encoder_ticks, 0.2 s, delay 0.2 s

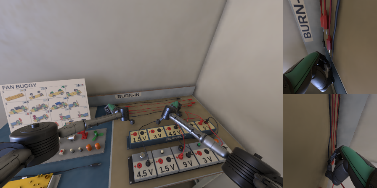R joints 46 21 -53 67 -19 -73 22, 637 -278 6, 9 -80 -59, 99 11 0, 1, tips 17 34 106, 18 57 108, 7 45 63, -10 43 57, -22 42 51. L joints 67 21 -90 66 8 -88 46, 603 248 5, -5 81 -58, -100 -6 0, 1, tips 17 -34 106, 19 -56 108, 7 -44 64, -10 -42 57, -22 -41 52. Torso joints 271. Base. Head 0 31. Camera 133 0 540, 80 0 -59, 0 -100 0
2577,2288,1441,2813,1832,1217,2298,1,17,34,106,18,57,108,7,45,63,-10,43,57,-22,42,51,2807,2292,1021,2799,2138,1043,2567,1,17,-34,106,19,-56,108,7,-44,64,-10,-42,57,-22,-41,52,271,0,0,2048,2049,2400

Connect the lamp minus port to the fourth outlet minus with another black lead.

2584,2295,1450,2849,1844,1188,2273,0,20,47,100,21,45,101,7,46,62,-10,44,56,-22,42,50,2833,2303,1016,2832,2158,1019,2556,0,19,-47,100,21,-44,101,7,-45,63,-10,-43,56,-22,-42,51,272,0,0,2048,2049,2400
